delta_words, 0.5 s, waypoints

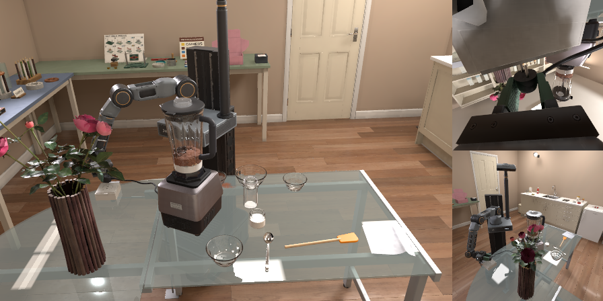R -575 829 1413, 53 11 -84, 83 10 54, 34. Base. Camera 927, -1 45 89, 100 3 0

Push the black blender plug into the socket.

R left 7 down 2 away 2 cw 3 tipright 6 close 33 B500500500
